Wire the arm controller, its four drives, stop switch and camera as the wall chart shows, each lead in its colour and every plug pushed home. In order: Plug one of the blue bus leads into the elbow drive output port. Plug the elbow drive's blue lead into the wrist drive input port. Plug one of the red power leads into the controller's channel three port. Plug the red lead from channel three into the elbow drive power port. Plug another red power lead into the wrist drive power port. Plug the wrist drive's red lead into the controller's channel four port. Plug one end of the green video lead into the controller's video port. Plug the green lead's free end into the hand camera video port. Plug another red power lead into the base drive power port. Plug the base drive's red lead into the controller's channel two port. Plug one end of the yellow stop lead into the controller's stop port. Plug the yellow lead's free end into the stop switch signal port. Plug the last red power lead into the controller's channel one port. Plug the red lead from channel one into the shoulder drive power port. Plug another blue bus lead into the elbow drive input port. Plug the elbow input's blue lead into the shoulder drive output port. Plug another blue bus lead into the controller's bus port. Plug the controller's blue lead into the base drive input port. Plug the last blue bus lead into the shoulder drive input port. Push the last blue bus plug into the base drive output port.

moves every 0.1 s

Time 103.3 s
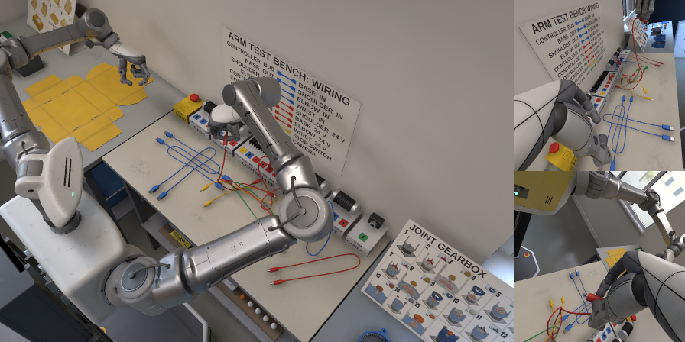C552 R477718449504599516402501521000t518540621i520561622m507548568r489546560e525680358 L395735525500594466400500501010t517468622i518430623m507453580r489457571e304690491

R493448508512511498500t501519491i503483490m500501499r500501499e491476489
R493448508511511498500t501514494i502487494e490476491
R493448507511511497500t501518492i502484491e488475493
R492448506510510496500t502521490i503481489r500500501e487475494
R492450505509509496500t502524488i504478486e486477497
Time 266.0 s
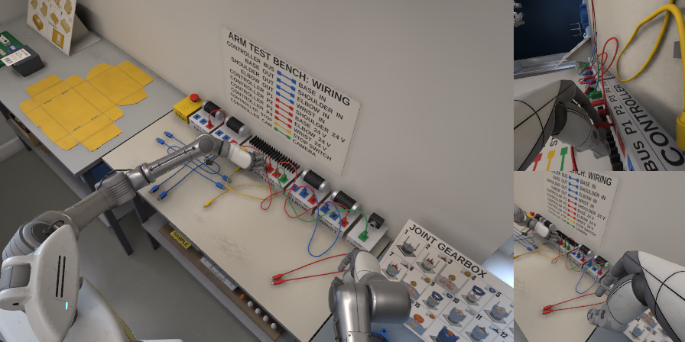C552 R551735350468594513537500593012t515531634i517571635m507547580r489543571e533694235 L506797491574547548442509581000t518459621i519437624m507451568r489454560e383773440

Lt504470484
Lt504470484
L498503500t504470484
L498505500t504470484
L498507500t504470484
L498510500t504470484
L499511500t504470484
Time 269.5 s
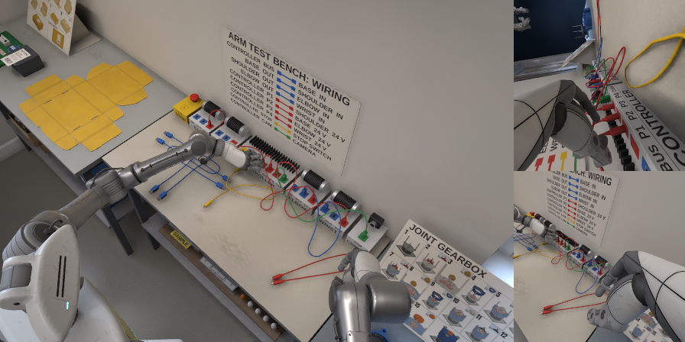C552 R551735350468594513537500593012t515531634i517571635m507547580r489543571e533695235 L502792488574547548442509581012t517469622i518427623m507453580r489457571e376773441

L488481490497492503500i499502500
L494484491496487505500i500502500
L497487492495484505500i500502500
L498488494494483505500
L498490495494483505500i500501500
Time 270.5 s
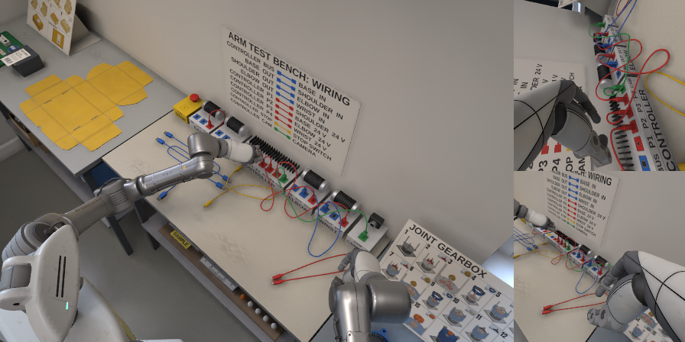C552 R551735350468594513537500593012t515531634i517571635m507547580r489543571e533695235 L495779483531569565407508535011t517468622i518430624m507453580r489457571e382779436

L496494498492482503500
L495495499492483503500
L494496499492483502500e522502492
L494497499492482501500
L494498500491482501500
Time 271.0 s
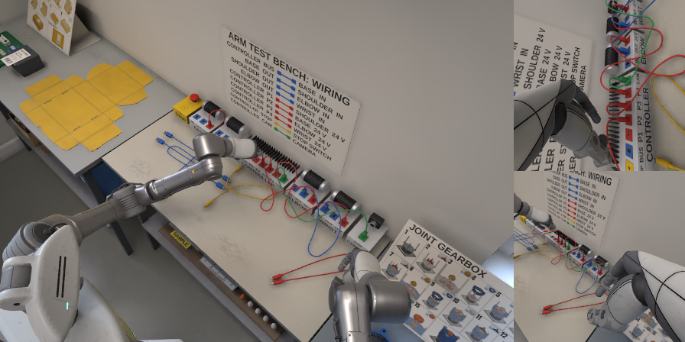C552 R551735350468594513537500593012t515531634i517571635m507547580r489543571e533695235 L492777482505581559400508497011t517468622i518430624m507453580r489457571e392781432

L493499501491483501500
L493501501492483500500
L494501502492483500500
L493501502492483499500
L493501501492483498500
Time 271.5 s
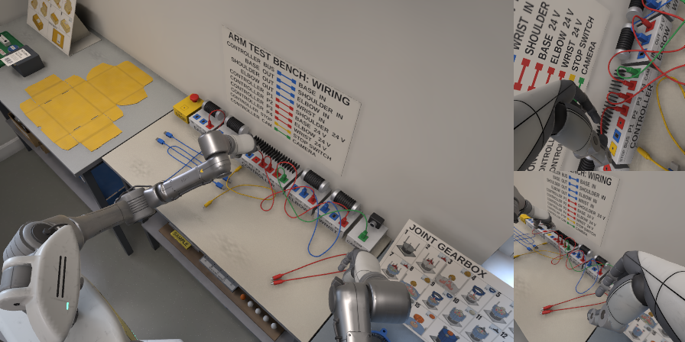C552 R551735350468594513537500593012t515531634i517571635m507547580r489543571e533695235 L488778483489589544407506464011t517468622i518430624m507453580r489457571e400780429

L493502502492483498500
L495502502494487498500
L497501501498494499500
hold
hold
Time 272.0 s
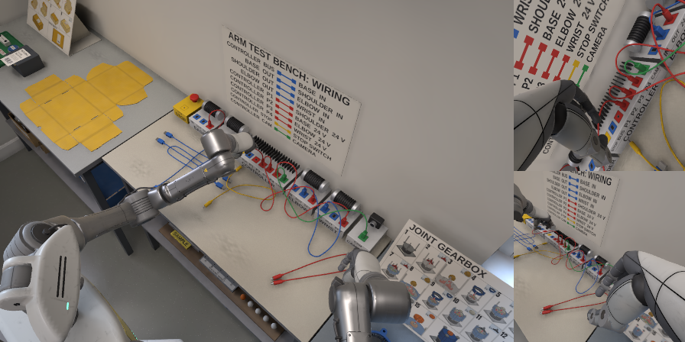C552 R551735350468594513537500593012t515531634i517571635m507547580r489543571e533695235 L486779483486592536413506450011t517468622i518430624m507453580r489457571e404780427

L497500501497493499500
L494501502494486497500
L493502503493483495500
L493503503494483495500
L493503502494483495500
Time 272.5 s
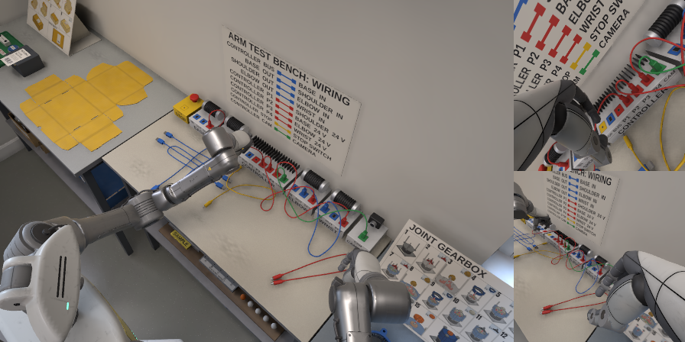C552 R551735350468594513537500593012t515531634i517571635m507547580r489543571e533695235 L484781484485596522428505431011t517468622i518430624m507453580r489457571e408780424

L493503502494483495500
L494504502495483494500
L494504502496483494500
L493504502496483493500e503501497
L493505502496483493500e497499502
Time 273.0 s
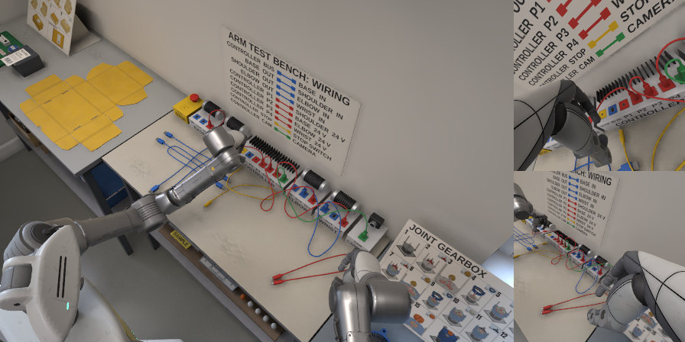C552 R551735350468594513537500593012t515531634i517571635m507547580r489543571e533695235 L481783484493599507458504409011t517468622i518430624m507453580r489457571e411782421

L493505502496483493500e498500501
L493505502497483493500e501502497
L494505501498483493500e498502500
L495505500498483492500e496502500
L494506501499483492500
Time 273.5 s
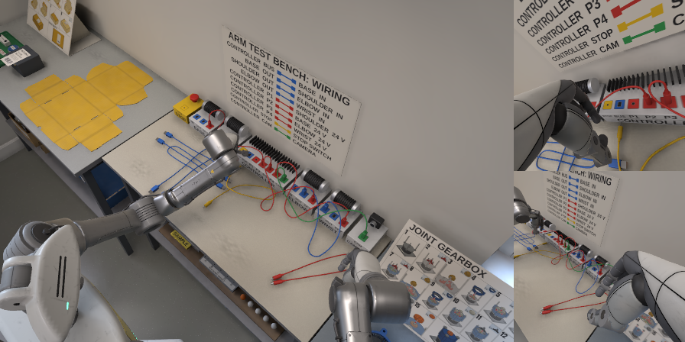C552 R551735350468594513537500593012t515531634i517571635m507547580r489543571e533695235 L479787485506600502490502400011t517468622i518430624m507453580r489457571e409783421

L494506501499483492500
L495506500500483492500
L495506500500483492500
L495507499501483492500
L495508500502483492500
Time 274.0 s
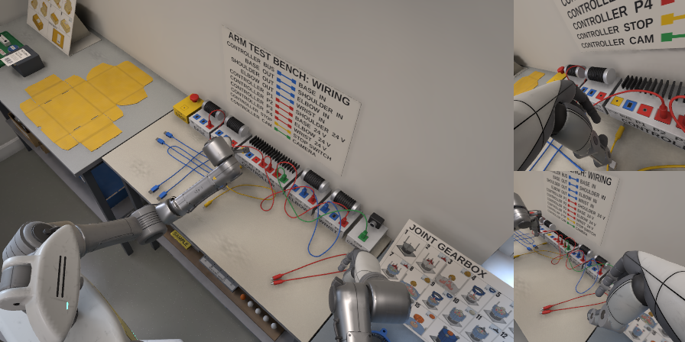C552 R551735350468594513537500593012t515531634i517571635m507547580r489543571e533694235 L478791485521598506523501403011t517468622i518430624m507453580r489457571e411787415

L495508500502483492500
L495508499502483493500
L496509498503483493500
L496509499504483493500
L497509499504483493500
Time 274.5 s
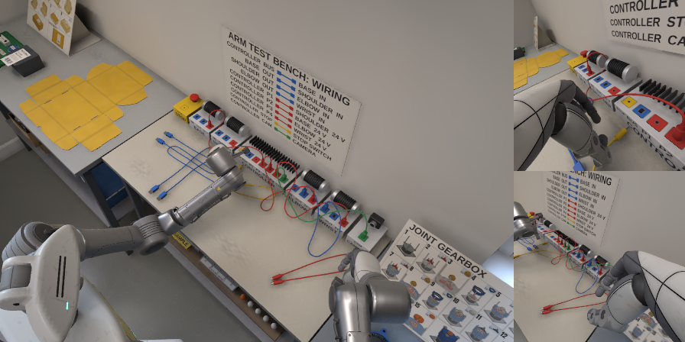C552 R551735350468594513537500593012t515531634i517571635m507547580r489543571e533695235 L476795485531593520554500416011t517468622i518430624m507453580r489457571e412791408

L497510499504483493500e503504492
L498511498505483494500
L497512498505484495500
L498515499504489496500
L498517499502494497500
